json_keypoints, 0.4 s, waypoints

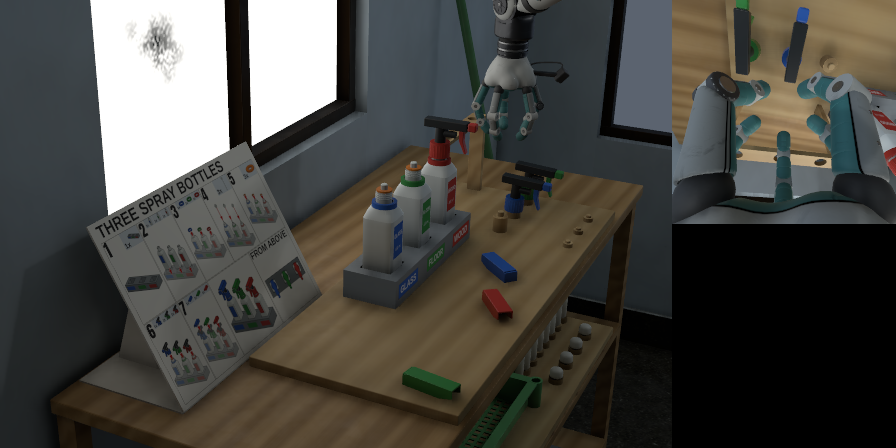R 618 -339 197, 0 0 -100, 69 72 0, 58, tips 0 -37 147, 35 -12 146, 22 30 146, -22 30 146, -36 -11 146. Base. Camera -51 1645 882, 43 -81 -40, -88 -47 1
{"arm": {"points": [618.6, -339.3, 317.1, 591.6, -366.9, 197.0, 645.2, -310.6, 197.2], "thumb": [0.0, -37.0, 146.6], "index": [34.8, -11.5, 146.4], "middle": [21.6, 29.5, 146.5], "ring": [-22.0, 29.6, 146.2], "little": [-35.5, -11.3, 146.1]}, "base": [0.0, 0.0, 0.000]}

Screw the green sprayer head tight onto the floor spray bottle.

{"arm": {"points": [600.8, -389.0, 275.2, 600.6, -427.7, 155.2, 600.9, -350.1, 155.3], "thumb": [0.0, -36.7, 146.7], "index": [34.0, -11.2, 146.5], "middle": [21.9, 30.1, 146.4], "ring": [-22.0, 29.4, 146.2], "little": [-36.0, -11.1, 146.0]}, "base": [-0.1, -0.1, 0.000]}
